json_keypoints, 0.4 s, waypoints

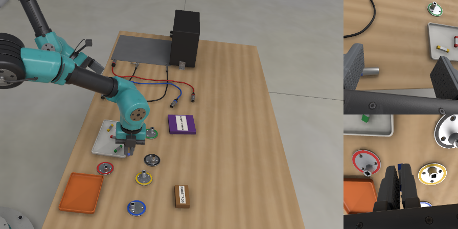R 714 -236 83, -5 5 -100, 100 -5 -5, 7. L 604 141 135, 80 -32 -51, -34 -94 5, 94. Camera 636 -1131 949, 18 77 -62, 98 -16 9
{"right": {"points": [720.2, -242.3, 202.8, 700.6, -235.2, 83.9, 727.5, -236.6, 82.4]}, "left": {"points": [507.9, 179.3, 195.4, 584.9, 87.9, 137.5, 623.5, 195.0, 131.9]}}

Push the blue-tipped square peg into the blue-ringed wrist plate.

{"right": {"points": [723.6, -295.3, 183.0, 705.4, -339.1, 72.3, 725.3, -341.4, 71.7]}, "left": {"points": [507.9, 179.2, 195.5, 585.0, 87.8, 137.5, 623.5, 195.0, 131.9]}}
